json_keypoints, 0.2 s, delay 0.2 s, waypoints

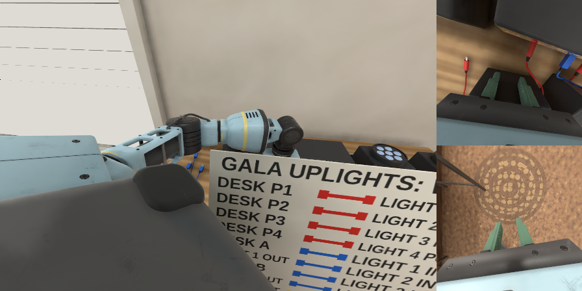R 328 -613 197, 29 -15 -95, -47 -88 0, 30. L 575 269 70, -2 -3 -100, 74 -67 1, 40. Base. Head 52 40. Camera 150 68 578, 47 60 -64, 79 -62 0
{"right": {"points": [293.6, -595.3, 310.1, 340.0, -591.5, 196.7, 316.3, -635.4, 196.5]}, "left": {"points": [577.0, 272.7, 189.9, 597.3, 248.9, 70.3, 552.7, 288.9, 69.7]}, "base": [0.0, 0.0, 0.000], "head": [0.908, 0.698]}

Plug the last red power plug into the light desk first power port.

{"right": {"points": [293.1, -595.9, 310.1, 339.6, -592.0, 196.7, 316.0, -635.9, 196.5]}, "left": {"points": [571.2, 256.9, 190.1, 588.7, 231.4, 70.4, 546.3, 273.6, 70.1]}, "base": [0.0, 0.1, 0.000]}
